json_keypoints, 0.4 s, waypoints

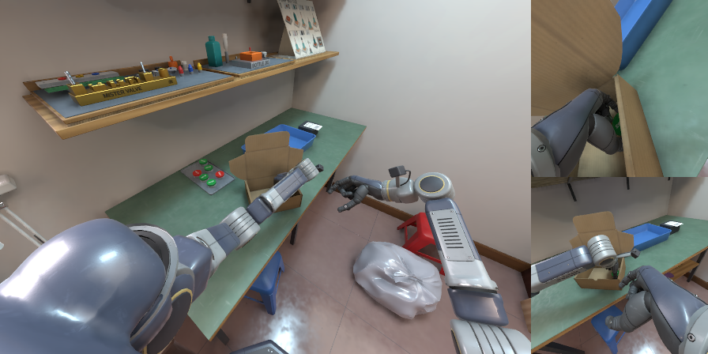R 566 54 190, -45 55 -70, 78 63 0, 41, tips 15 8 124, 15 85 126, 7 43 75, -10 40 66, -21 39 60. L 661 278 26, -6 3 -100, -51 -86 0, 34, tips 15 -13 124, 15 -80 125, 7 -44 74, -10 -41 66, -21 -39 59. Base. Head 31 40. Camera 107 45 626, 65 40 -65, 52 -85 0
{"right": {"points": [619.7, -12.1, 274.1, 542.4, 35.1, 189.7, 589.9, 73.5, 189.8], "thumb": [15.0, 8.2, 124.5], "index": [15.2, 85.0, 125.5], "middle": [6.6, 43.3, 74.7], "ring": [-9.9, 39.8, 66.2], "little": [-21.3, 39.3, 59.6]}, "left": {"points": [667.6, 273.7, 145.9, 647.0, 254.4, 26.2, 674.6, 301.2, 26.2], "thumb": [14.6, -12.8, 124.4], "index": [15.1, -80.3, 125.4], "middle": [6.6, -44.0, 74.4], "ring": [-9.8, -40.7, 65.6], "little": [-21.5, -39.4, 59.0]}, "base": [0.0, 0.0, 0.000], "head": [0.548, 0.706]}

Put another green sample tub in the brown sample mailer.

{"right": {"points": [619.5, -12.0, 274.2, 542.2, 35.2, 189.8, 589.7, 73.7, 189.9], "thumb": [15.0, 8.1, 124.5], "index": [15.2, 85.2, 125.5], "middle": [6.6, 43.3, 74.2], "little": [-20.5, 39.3, 59.7]}, "left": {"points": [665.5, 275.0, 209.7, 645.0, 255.3, 89.9, 672.8, 302.9, 90.0], "thumb": [15.1, -10.8, 124.4], "index": [15.1, -82.4, 125.4], "middle": [6.6, -43.9, 73.9], "ring": [-9.8, -40.8, 66.3], "little": [-21.3, -39.4, 59.1]}, "base": [0.1, 0.0, 0.000]}
